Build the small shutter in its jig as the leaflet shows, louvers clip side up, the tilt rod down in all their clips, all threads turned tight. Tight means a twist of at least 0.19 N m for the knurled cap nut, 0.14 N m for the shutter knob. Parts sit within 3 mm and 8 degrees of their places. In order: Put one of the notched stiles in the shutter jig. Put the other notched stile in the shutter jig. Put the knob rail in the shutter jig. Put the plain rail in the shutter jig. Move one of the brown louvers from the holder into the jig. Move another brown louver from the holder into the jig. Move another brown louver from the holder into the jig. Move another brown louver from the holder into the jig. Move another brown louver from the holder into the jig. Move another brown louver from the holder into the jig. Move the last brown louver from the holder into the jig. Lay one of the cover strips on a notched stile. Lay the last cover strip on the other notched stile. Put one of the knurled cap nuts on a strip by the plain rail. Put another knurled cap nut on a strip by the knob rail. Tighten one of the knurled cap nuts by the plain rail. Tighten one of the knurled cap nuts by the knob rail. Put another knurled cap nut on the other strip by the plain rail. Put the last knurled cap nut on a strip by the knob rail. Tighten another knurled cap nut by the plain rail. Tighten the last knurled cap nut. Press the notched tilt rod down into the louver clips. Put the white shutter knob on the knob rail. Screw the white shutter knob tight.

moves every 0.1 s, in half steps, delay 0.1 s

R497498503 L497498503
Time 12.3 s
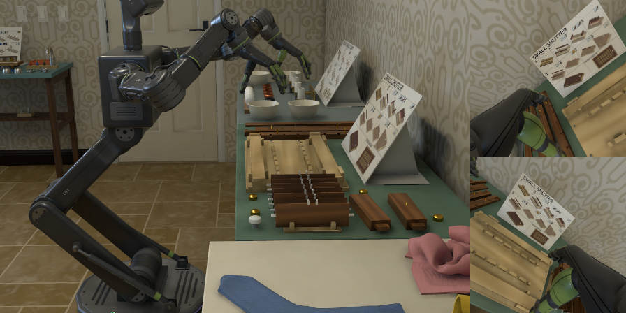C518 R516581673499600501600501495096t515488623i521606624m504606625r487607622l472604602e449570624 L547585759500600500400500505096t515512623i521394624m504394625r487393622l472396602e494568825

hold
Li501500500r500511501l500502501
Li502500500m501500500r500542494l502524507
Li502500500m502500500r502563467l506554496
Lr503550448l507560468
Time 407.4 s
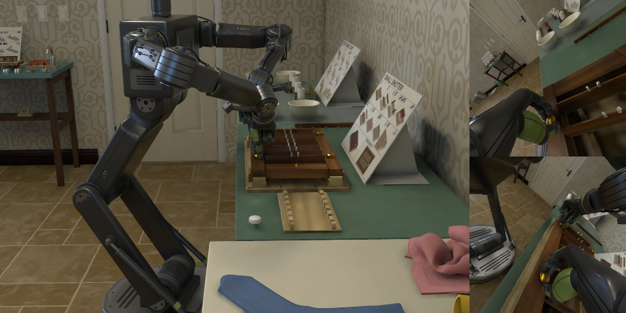C518 R512630671500600503505497600014t508532623i524562625m506561625r490540559l479540554e459553605 L514629734500600501518501402013t526467624i524438625m505440624r490460559l479460553e537554772

Lt486478491r500499499l500499498
R498496501500498500500t510516495i498492497m500493497 Lt491485495i499509497m501505498l500499499
R497496503500494500500t502505499i500498499m500498499l500500501 L497496503500496500500t497496499i500503499m500502499l500500501
R497494503500482500500t499499500i500501500m500502500r500500501l500499501 L497494503499482498500t501501500i500499500m500499500r500501501
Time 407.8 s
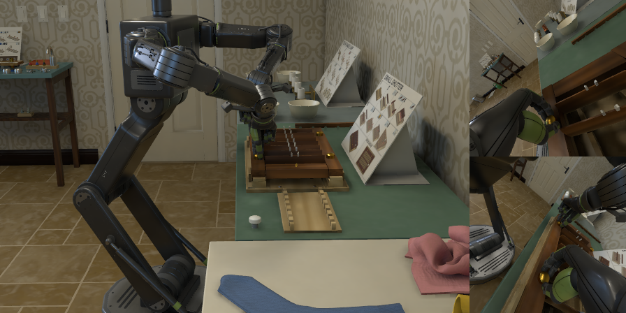C518 R513630671500600503505497600014t508532623i524562625m505560624r490541557l479541552e459553605 L514629734500600501516501401014t524467624i523438625m505440624r490459557l478459551e537554772

R498490501499454498500t500497500i500503500m500504500 L500490503499452498500t500503500i500497500m500497500e502502519
R500486503499428498500t500496500i500503500 L500488503500428500500t500503500i500496500m500496500e504500537
R500490503500426500500m500502500 L500490503500426500500e504504543
R500498503498432501500t502498500m500502500r500500502l501500501 L500498503500434500500t496502500r500500502l500500502e503508542
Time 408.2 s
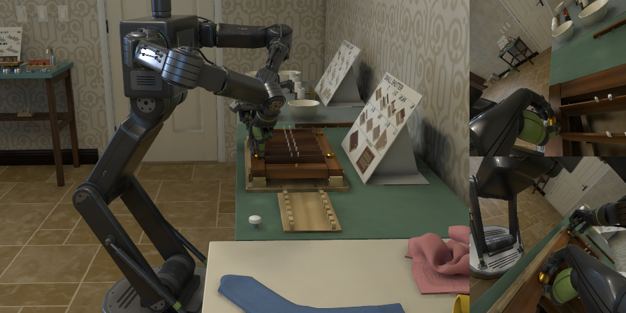C518 R512628671500600503466497594021t508528623i524565625m505564624r491541558l478540553e468554610 L514627734500600501554501416021t525471624i523435625m505436624r490460558l478459553e537554778

R497506503498436501500t504499500i500501500m501503500r500499503l501500503 L498506501500436500500t493502500i500499500m501498501l500500503
R498508501500442500500t505499501i500502501m501502501r500498503l500499503 L497510500500442500500t492502500i500499500m501498501r500499504l501502505
R498506501500466500500t505499501m501502501r500499503l500499503 L498506501500466500500m501498501r500500504l501501504
Rl500499502 Lt497501500r500501503l501501503
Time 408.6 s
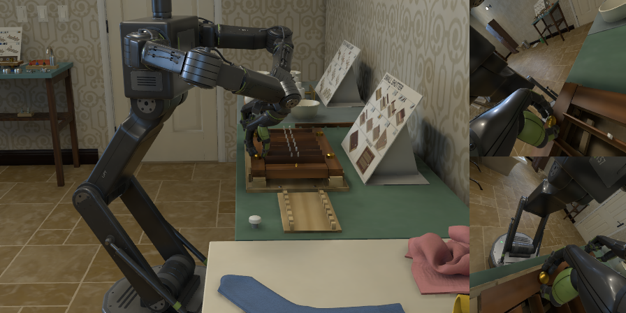C518 R512629671499600503428497570025t512526624i524567626m506567625r491539561l479539556e477555616 L514629734499600502585501447025t518473624i523433625m506434625r490460562l478460557e537557786

Rr500500502 Lr500500502
Rr500500502l500500502 Lr500500502
R498498501t501500500
Rt501501500i499497499m500498500r499501502l500501502 Lt499500500i500501500m500501500r500500502l500500501
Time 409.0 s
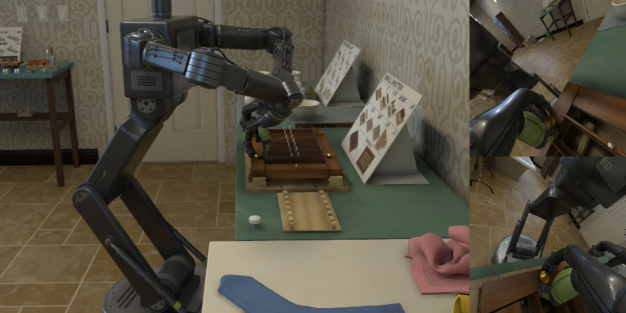C518 R512630671499600502428497569026t514526624i524568626m506568625r491539564l479538558e477555616 L514629734499600501586501449026t516474624i523433625m506433625r490460565l479461559e537557786

Rt501505500i499493499m500495500 Lt499496500i500505500m500505500
Ri500494500m500495500
Rt500504500i500501500m500495500 Li500505500m500505500
Rt500499500i500501500m500494500 Lt500502500i500505500m501500500
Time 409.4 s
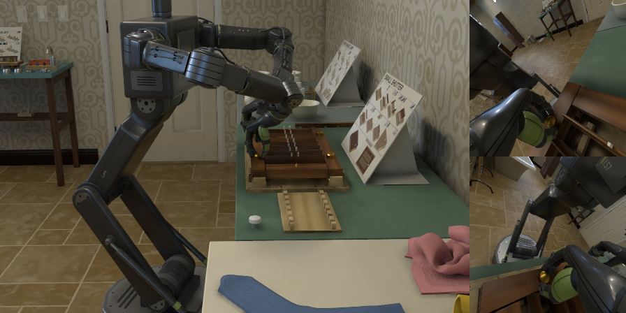C518 R512630671499600502428497569020t515528625i524565626m506563626r490540566l478539560e477555616 L514629734499600501586501448020t515472624i524437626m506437626r490460566l479461560e537557786

Rt500507498i499495498m500497498 Lt500499500i500501500m500501500
Rt501515496i499491498m500494497r500500497l501500497 Lt501488497i499505498m500505498r500500498l500500498
Rt501513496i499493498m500496497 Lt502478494i499508497m499509496r500500497
Rt502514496i499493498m500494497r500500497 Lt501481494r500500497l501500497
R498498501499530498500t502516495i499491497m499493496r500500497l501501497 L498498501497530500500i499509497m500509496r500500497
